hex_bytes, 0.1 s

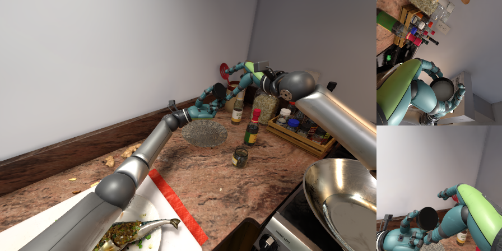R 145 210 568, -57 64 50, 10 -56 82, 93, tips 15 -8 124, 24 99 126, 6 101 125, -10 40 66, -22 39 60. L 111 256 599, 54 -84 -10, -80 -47 -37, 55, tips 15 -10 125, 24 -80 125, 6 -81 125, -10 -42 56, -22 -42 51. Camera 1470, 0 56 83, 100 0 0

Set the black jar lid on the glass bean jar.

7F77F18628008008001657FF8427FB7FF7E58038007BF801800800800800800800800800800800800800943800800800800800800800800800800800800800800800
